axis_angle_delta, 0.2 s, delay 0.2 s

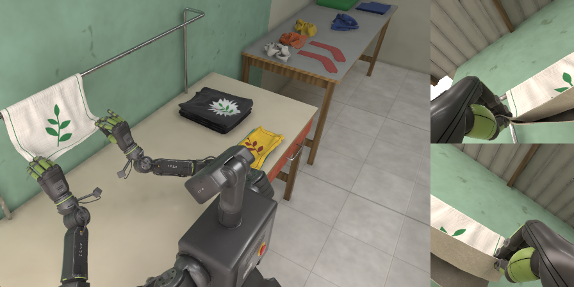R 648 -109 1173, 98 10 19, -19 -2 98, 0, tips 14 41 124, 22 48 125, 4 48 126, -12 47 122, -28 87 110. L 650 141 1178, 98 -10 20, 19 -2 -98, 0, tips 12 -41 123, 21 -46 124, 4 -50 125, -12 -47 122, -28 -49 109. Base. Camera -266 574 1968, 40 -66 -63, -84 -54 3

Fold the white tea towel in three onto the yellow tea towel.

right position: -0.2 0.0 0.1; thumb: 0.6 3.2 -1.7; index: -0.3 -1.9 -0.9; middle: 0.1 -1.1 -0.7; ring: 0.0 0.1 0.0; little: 0.0 0.1 0.0
left position: -0.2 0.0 0.1; rotation: -0.68 -0.69 0.24 0.1; thumb: 0.8 -3.2 -1.6; index: -0.3 1.8 -0.9; middle: 0.1 1.0 -0.5; ring: 0.0 0.0 0.0; little: 0.0 -0.1 0.0
base: 0.0 0.0 0.0
